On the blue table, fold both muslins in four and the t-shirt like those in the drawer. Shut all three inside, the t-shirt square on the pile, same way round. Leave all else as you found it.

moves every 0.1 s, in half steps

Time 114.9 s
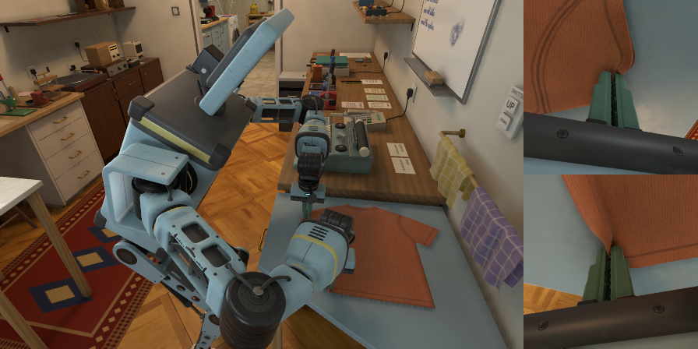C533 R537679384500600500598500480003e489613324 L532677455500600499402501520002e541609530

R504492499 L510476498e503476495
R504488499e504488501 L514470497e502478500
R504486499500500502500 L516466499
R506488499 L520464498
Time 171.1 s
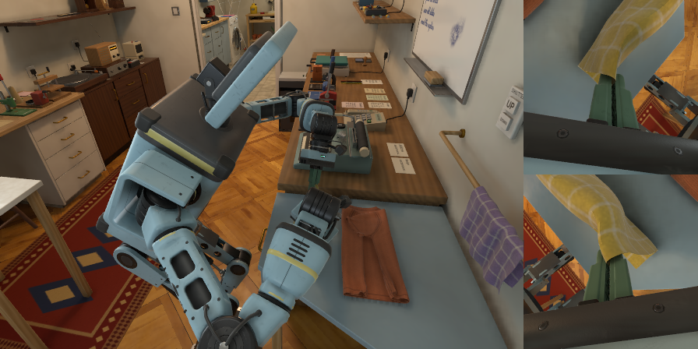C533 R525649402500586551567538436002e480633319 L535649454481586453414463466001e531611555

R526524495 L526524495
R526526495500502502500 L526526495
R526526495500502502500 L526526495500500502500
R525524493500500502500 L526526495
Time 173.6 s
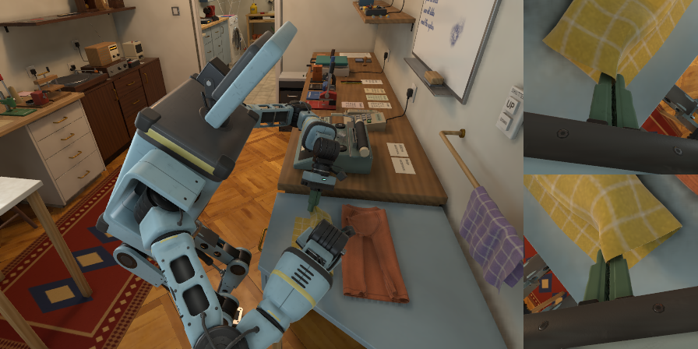C533 R526669400495585552564543436002e474641320 L534669452475586454416458465001e532621552

R478512502 L476512502
R480512502500500502500 L476512502
R484510501 L482510503
R488508500 L486506503
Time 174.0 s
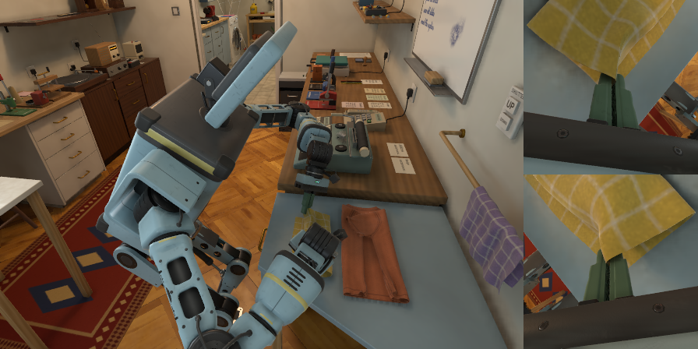C533 R522672400494585552564543436002e471642319 L529672452475586454416458465001e531623553

hold
hold
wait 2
L500500500
R498500500
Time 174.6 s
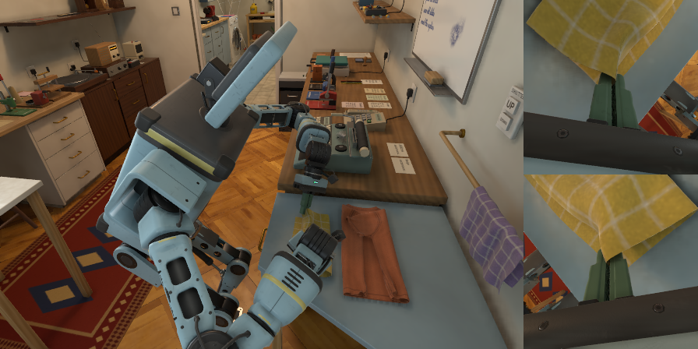C533 R521672400494585552564543436002e471642318 L528672452475586454416458465001e530623554

R496502501 L498502500
R494504499500500502500 L494504501500500502500
R488506500 L492506501501500504500
R486506501501500504500 L492506501
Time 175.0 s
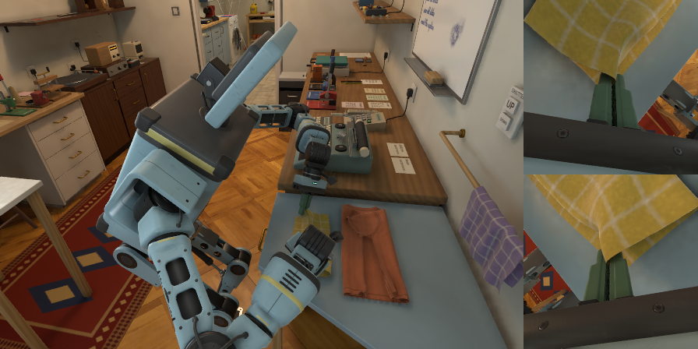C533 R519673400493585552564544437002e470642318 L527673453474585455417456465001e530624554

R486508501 L492508501501500504500
R486508499501500504500 L492508501
R486508499501500504500 L492506501501500504500
R488506500 L492506501e500496502
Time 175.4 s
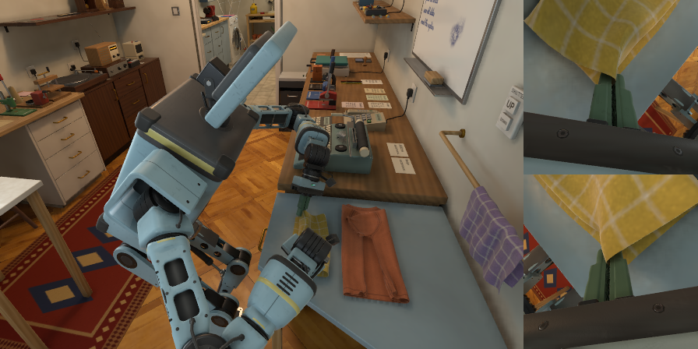C533 R516675400491584553562546437002e468643317 L525675453472585455418454465001e530625554

R490504500498500502500 L494506501500500502500
R494502499 L496502501
R498502498500500502500
hold
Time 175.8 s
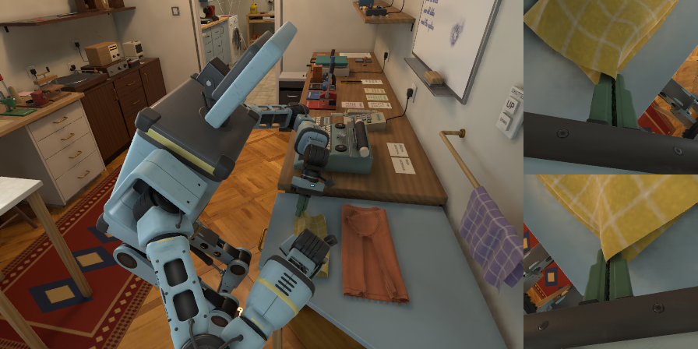C533 R515676400490584553562547437002e467643317 L524675453471584455418454465001e530624554

R500500500
hold
R500500500500500500511 L500500502500500500511
hold
hold
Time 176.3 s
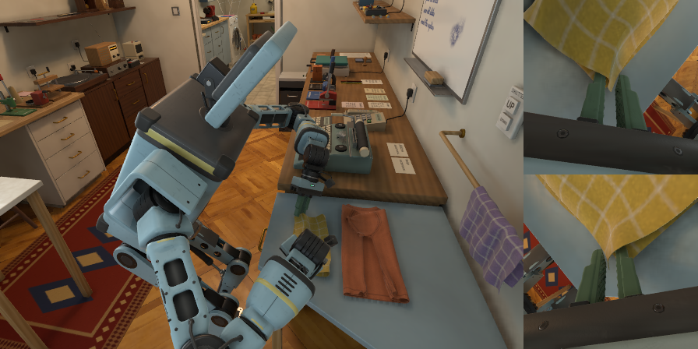C533 R515676400490584553562547437013e467643317 L524675453471584455418454465012e530624554

hold
hold
hold
R497500494 L501500506
R495498487e492486489 L501498514
